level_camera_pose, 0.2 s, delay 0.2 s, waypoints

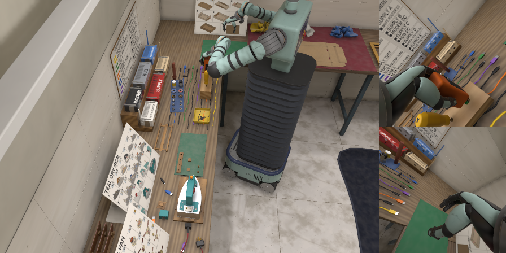R 253 1218 1991, 0 100 0, -91 0 42, 52, tips 13 7 105, 20 72 105, 5 72 106. L 94 1299 1731, 0 100 1, 98 0 -21, 36, tips 15 -13 105, 20 -63 105, 5 -61 105. Base. Camera 1487, -1 74 67, 100 1 0
R563805748500600500409500542052t500500500i500500500m500500500 L523825683500600501598500479036t500500500i500500500m500500500 B500500500

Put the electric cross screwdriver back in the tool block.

R563805748500600501409499542052m500499500 L524826683500600501598501480020t501472493i499512497m500513496 B500499500
